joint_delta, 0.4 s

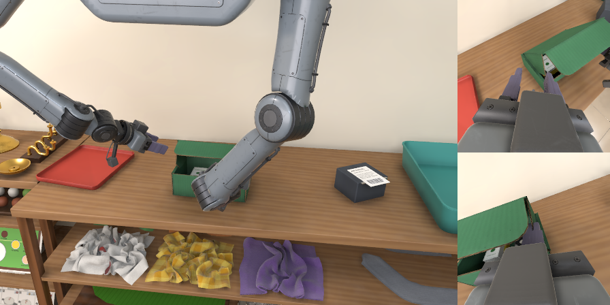R joints -14 1 -57 51 71 22 45, 300 -100 976, 99 -7 -15, -9 -99 -11, 2. L joints -7 53 -74 107 35 -7 17, 277 158 1035, 71 -47 -53, -64 -74 -19, 48. Torso joints 756. Base. Camera -789 -244 1544, 89 15 -43, 17 -98 1

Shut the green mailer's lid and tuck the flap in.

R501498502496502505503498 L600585504599276400517509
